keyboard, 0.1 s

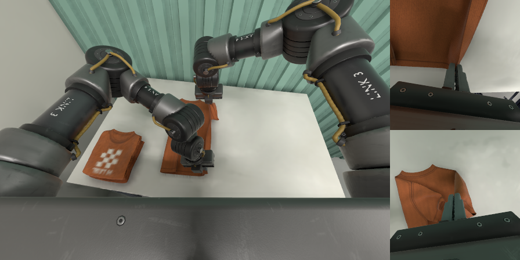R 69 503 478, 13 93 34, 99 -11 -8, 2. L 36 569 177, 28 96 -2, 96 -28 -8, 4. Base. Head 0 58. Camera 621, 0 85 53, 100 0 0

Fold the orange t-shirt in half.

R> a11 f3 w1 i1 l1 L> a3 f1 l1
